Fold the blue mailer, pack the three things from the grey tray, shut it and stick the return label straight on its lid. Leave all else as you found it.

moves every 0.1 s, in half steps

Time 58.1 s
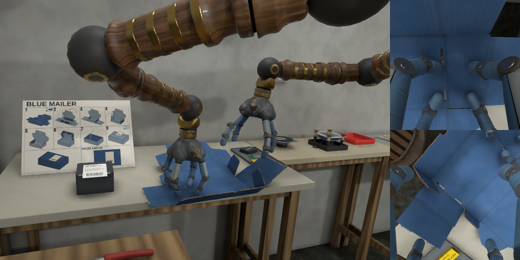C514 R550579499482598493463500593182t500401679i603500679m500602679r398500679e665507525 L493613478497600499461497408071t500545679i544500679m500455679r456500679e450503393

R483516495t500508500i488500500m500489500r512500500
R486516497t500505500i488500500m500489500r512500500
R486514497501498502500t500504500i488500500m500489500r512500500
R483514495t500505500i488500500m500489500r512500500
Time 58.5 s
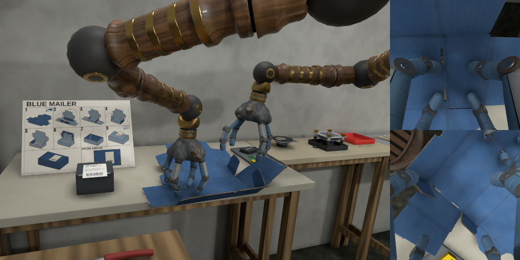C514 R547582499482598493462500593160t500408679i587500679m500588679r414500679e662509525 L493613478497600498461497408071t500545679i544500679m500455679r456500679e450503393

R483514495t500506500i488500500m500489500r512500500
R484514497t500507500i488500500m500488500r512500500 Li502499501m501499502
R484514497t500508500i488500500m500488500r512500500
R484516497t500509500i488500500m500488500r512500500
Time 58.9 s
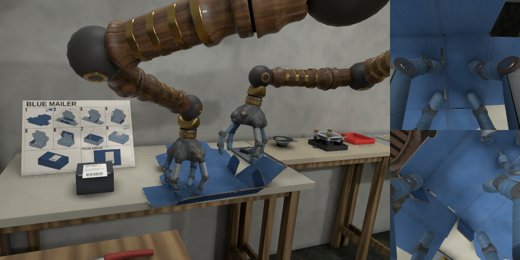C514 R543586499482598493462500593137t500417679i573500679m500574679r428500679e658512524 L493613478497600499461497408070t500545679i545500679m500455679r456500679e450503393

R484516497t500509500i488500500m500488500r512500500
R485514495t500510500i488500500m500488500r512500500e478502499 Lm501498501
R486518497t500509500i488500500m500488500r512500500
R491536499t500510500i488500500m500488500r512500500
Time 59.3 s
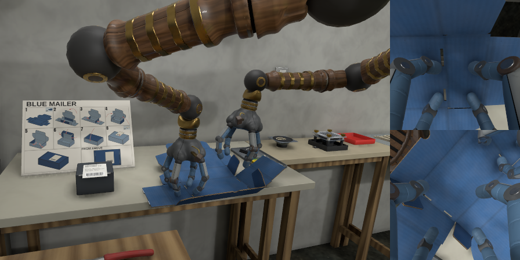C514 R539590498482598493462500593110t500430679i559500679m500560679r443500679e654513524 L493613478497600499461498408071t500545679i545500679m500455679r456500679e450504393

R497554499t500512500i488500500m500488500r512500500
R501562497t500512500i488500500m500487500r512500500 Lm501499501
R502562499t500512500i488500500m500487500r512500500e496526489
R504560499t500513500i488500500m500487500r512500500
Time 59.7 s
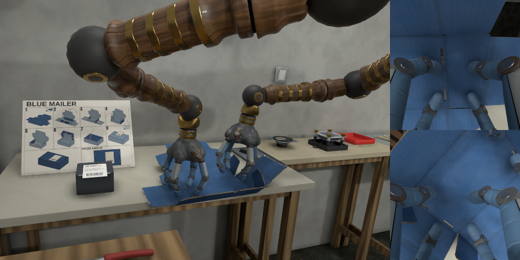C514 R539604498482598493462500593080t500445679i544500679m500545679r457500679e653519521 L493613478497600499461497408071t500545679i545500679m500455679r456500679e450504393

R502554499t500513500i489500500m500488500r506500500
R502546499t500513500i495500500m500494500r505500500
R500534500t500513500i496500500m500496500r504500500 L501500497
R501518497t500504498i494500498m500493498r507500498 L499462496
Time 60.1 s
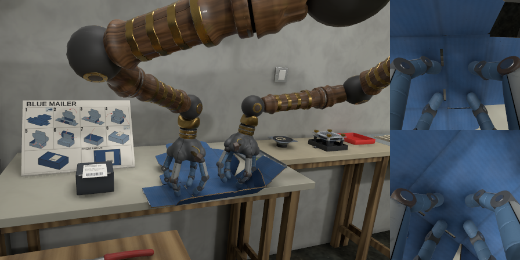C514 R539612499482598493462500593054t500462679i536500679m500536679r468499676e653524519 L493612478496600498461497408071t500545679i546499680m501454680r456500679e450503393

R500512496500498500500t500509495i483500493m500483493r514501495 L497416497i501500500e488450502
Rt500515493i474500488m500475488r520501492 L495390498i499501499m499501499e484434497
Rt500515494i478500489m500479489r519501492 L493392498500502500500e486442492
Ri489500494m500489494r511500495 L478412498506508493500m499501499e483458466
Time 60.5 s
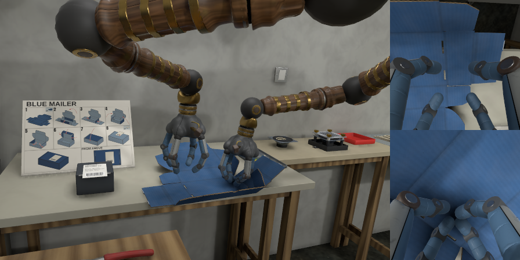C514 R539614498483598493461500592016t500476672i512500668m500512668r488500669e653525518 L491590478496600499459498409071t500545679i545500679m500455679r456500679e446491391

Rt500490506i521500510m500521510r479500509 L461434499515514488500e478476436
Ri523500511 L449458502522520483500e480498416
L444474504525522482500e485512414
Rt500494503r487500505 L442482504525522482500
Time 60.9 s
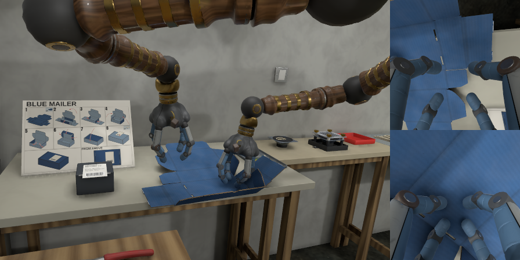C514 R539613498482598493462500592045t500467678i533500678m500532678r473500675e653524518 L480582479509598515447518417070t500545679i545500679m500455679r456500679e442489374

R504504499t500496502m500505501r488500505 L444484506525522482500
Rm500504501r487500506 L447486507525522480500
Rt500497502r486500506 L445484507527522481500
Rr484500507 L445484507527522481500
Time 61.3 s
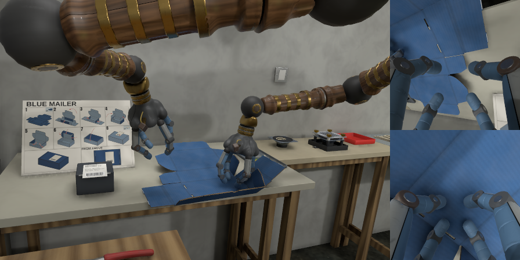C514 R539613498482598493462500592051t500465679i534500679m500536679r472500676e653524518 L468578481527591530438541433070t500545679i545500679m500455679r456500679e442497358

Rm500499500r483500507 L449486506523522483500
Rm500499500r482500507 L472490504515514490500
Rr481500507 L494496500
Rt500499500r480500507
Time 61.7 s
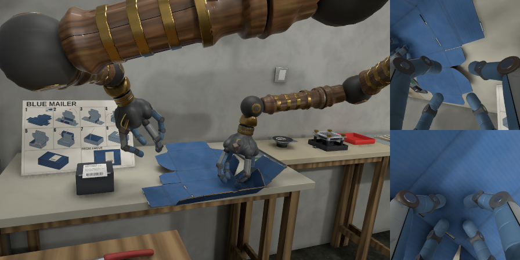C514 R539612498482598493462500592051t500464680i534500679m500535679r471500676e653524518 L462577482536586536436551442070t500545679i545500679m500455679r456500679e444504353

Rr479500507
Rr478500508 L502498499
Rt500501499r477500508
Rt500502499r476500508 L503500501
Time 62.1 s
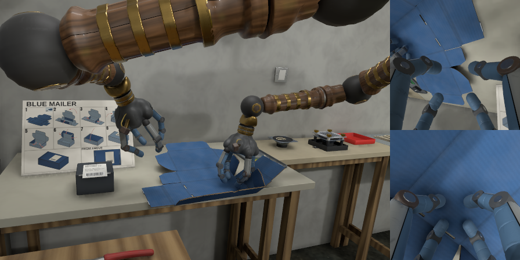C514 R539612498483598493462500592051t500464679i534500679m500535679r470500677e653524518 L462576482536586536436551442070t500545679i545500679m500455679r456500679e444504353

Rr476500508 L503500503
Rr475500508
Rr474500508
Rr474500508
Rr473500508
Rr472500508
Lt500496501i499500501m500501501r500500501
